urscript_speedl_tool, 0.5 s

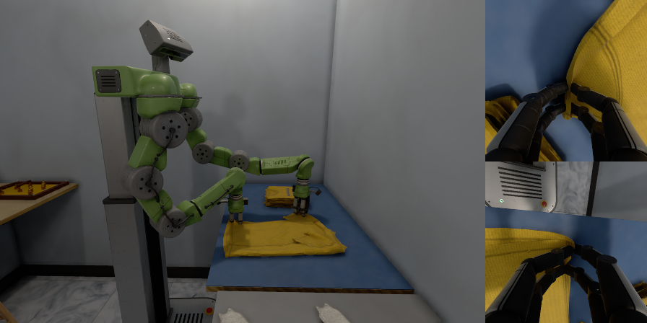R -37 535 1036, -3 93 37, -6 -37 93, 0, tips 19 5 140, 18 14 149, -18 2 146, -18 -7 146. L 287 545 1128, 0 100 0, -55 0 -83, 0, tips 18 12 147, 18 -3 147, -18 -6 147, -18 10 147. Base. Camera 563, 0 24 97, 100 1 0

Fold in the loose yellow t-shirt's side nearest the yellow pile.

speedl(in_tool([0.001, -0.003, -0.017, 0.00, 0.00, 0.00]), a=5) # right
rq_move(255) # right
set_thumb([0.000, 0.000, 0.000]) # right
set_index([0.000, 0.000, 0.000]) # right
set_middle([0.000, 0.000, 0.000]) # right
set_ring([0.000, 0.000, 0.000]) # right
speedl(in_tool([0.014, 0.020, -0.082, 0.00, 0.02, -0.32]), a=5) # left
rq_move(255) # left
set_thumb([0.000, 0.000, 0.000]) # left
set_index([0.000, 0.000, 0.000]) # left
set_middle([0.000, 0.000, 0.000]) # left
set_ring([0.000, 0.000, 0.000]) # left
set_base([0.000, 0.000, 0.000])
